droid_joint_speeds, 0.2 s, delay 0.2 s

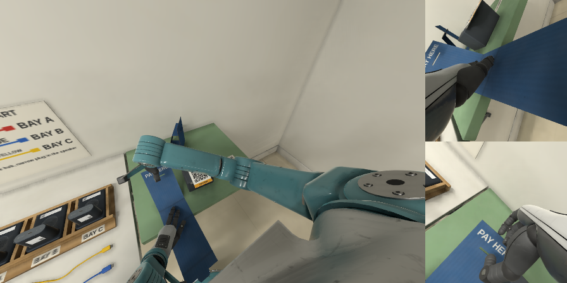R joints 51 10 -53 98 14 -96 53, 518 -29 132, -3 0 -100, 100 2 -3, 27, tips 16 18 106, 16 76 107, 6 43 75. L joints 19 24 -71 117 -15 -70 39, 324 17 -23, 18 10 -98, -80 59 -9, 30, tips 55 -104 74, 26 -144 97, 5 -154 101. Torso joints 331. Base. Camera 129 -45 592, 62 -40 -68, -54 -84 0

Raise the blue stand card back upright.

[0.00, 0.02, -0.01, 0.11, 0.02, -0.08, 0.04, 0.73, 0.000, 0.000, 0.000, -0.001, 0.001, 0.005, 0.000, 0.000, 0.000, 0.00, 0.00, 0.00, -0.01, 0.00, 0.01, 0.00, 0.84, 0.000, 0.000, 0.000, 0.000, 0.000, 0.000, 0.000, 0.000, 0.000, 0.002, 0.000, 0.000, 0.00]
